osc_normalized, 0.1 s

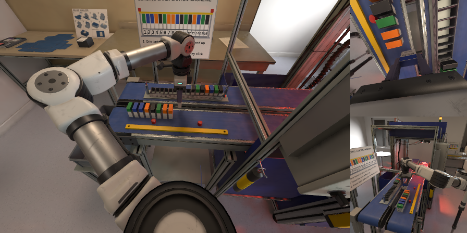R 722 24 1000, -1 1 -100, 100 1 -1, 43. Base. Camera 248 6 1394, 66 5 -75, 8 -100 0

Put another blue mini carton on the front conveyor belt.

[-0.049, 0.016, -0.066, 0.000, 0.000, 0.000, 0.33, 0.000, 0.000, 0.000]
